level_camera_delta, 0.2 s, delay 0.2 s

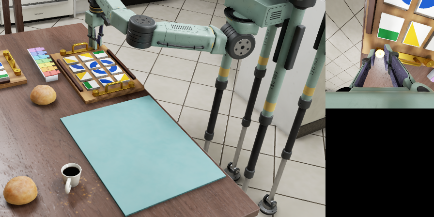R -183 939 1729, 0 100 0, -71 0 -70, 22. Base. Camera 986, 7 59 81, 99 -11 0

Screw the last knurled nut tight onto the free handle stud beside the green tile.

R500500501500469500515 B500500500
